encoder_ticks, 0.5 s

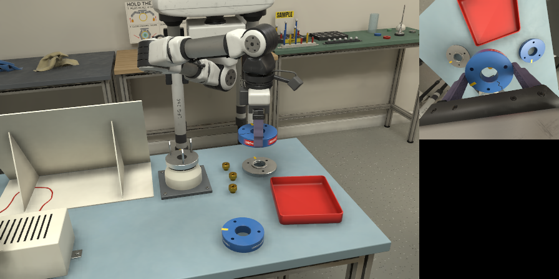R joints 46 113 -78 91 -66 101 -29, 743 33 188, -1 0 -100, 98 -20 -1, 95. Torso joints 556. Base. Camera 1557 -156 588, -89 7 -45, 10 99 -4
2573,3330,1160,3084,1296,3197,1721,95,556,0,0,2048

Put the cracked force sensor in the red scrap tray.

2377,3313,1087,2948,1255,3176,1729,82,556,0,0,2048
